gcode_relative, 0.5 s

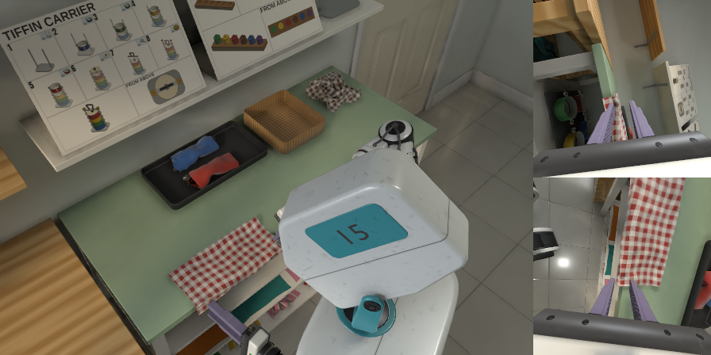R 368 -284 821, 35 -13 -93, 87 -32 37, 34. L 434 -22 799, 98 -19 7, -8 -4 100, 34. Base. Camera 41 410 1942, 32 -59 -74, -87 -49 0

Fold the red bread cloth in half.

T2 G91 G1 X-9.1 Y5.0 Z-14.9 A-2.1 B3.4 C4.8 S34.2
